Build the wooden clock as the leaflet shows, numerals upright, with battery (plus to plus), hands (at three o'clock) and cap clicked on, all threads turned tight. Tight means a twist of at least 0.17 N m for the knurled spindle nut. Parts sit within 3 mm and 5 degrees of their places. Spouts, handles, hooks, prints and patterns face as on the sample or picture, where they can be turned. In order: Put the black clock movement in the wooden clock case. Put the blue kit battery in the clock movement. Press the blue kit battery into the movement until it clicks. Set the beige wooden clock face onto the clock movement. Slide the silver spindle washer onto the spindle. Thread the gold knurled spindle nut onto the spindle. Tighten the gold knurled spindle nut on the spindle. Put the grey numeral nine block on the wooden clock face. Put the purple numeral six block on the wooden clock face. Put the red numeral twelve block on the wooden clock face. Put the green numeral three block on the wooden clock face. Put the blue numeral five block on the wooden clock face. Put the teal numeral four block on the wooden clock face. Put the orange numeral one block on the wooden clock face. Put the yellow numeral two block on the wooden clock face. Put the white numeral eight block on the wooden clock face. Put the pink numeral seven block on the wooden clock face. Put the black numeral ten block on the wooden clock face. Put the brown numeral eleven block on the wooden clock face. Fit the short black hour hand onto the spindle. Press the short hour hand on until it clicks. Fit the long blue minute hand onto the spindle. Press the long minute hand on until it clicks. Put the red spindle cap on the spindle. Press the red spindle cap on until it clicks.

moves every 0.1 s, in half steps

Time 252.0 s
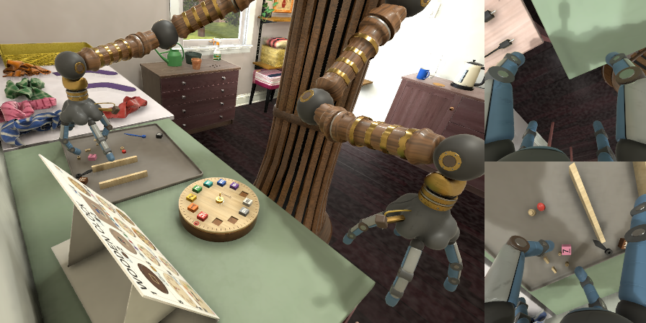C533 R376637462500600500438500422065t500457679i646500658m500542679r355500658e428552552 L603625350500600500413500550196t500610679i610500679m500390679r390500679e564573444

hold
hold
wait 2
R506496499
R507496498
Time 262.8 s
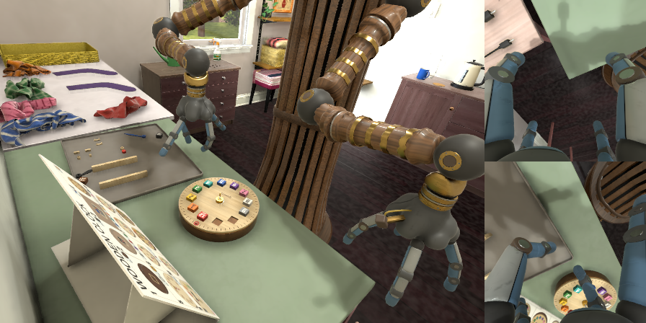C533 R468625467501600499575498434056t500462679i645500659m500538679r354500658e427550563 L603625350500600500413500550196t500610679i610500679m500390679r390500679e564573444

R409500597503554502500
R411502595503552500500
R412508596503552500500e532490611
R412516596502554501500e540492602
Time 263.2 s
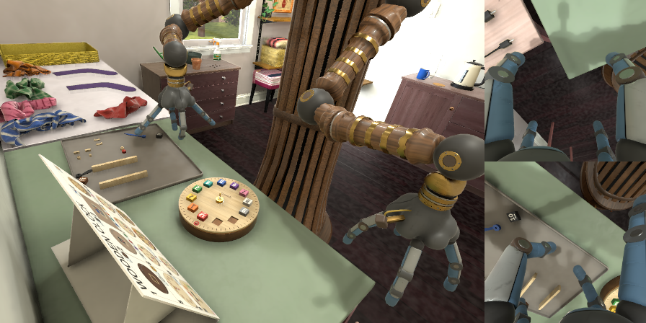C533 R448626488501600499541499409056t500462679i645500659m500538679r354500658e434549592 L603625350500600500413500550196t500610679i610500679m500390679r390500679e564573444

R412526594502554501500
R414534590502552501500e545502578
R427534580502544501500e516468558
R442530564502534501500e485436536
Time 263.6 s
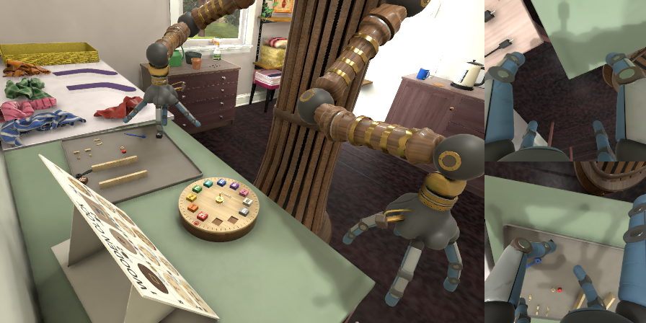C533 R429634508501600500503500400056t500462679i645500659m500538679r354500658e442546610 L603625350500600500413500550196t500610679i610500679m500390679r390500679e564573444

R464518540502522501500e478442516
R485506519500510500500e485466503
R497500508e491486498
Re497498498
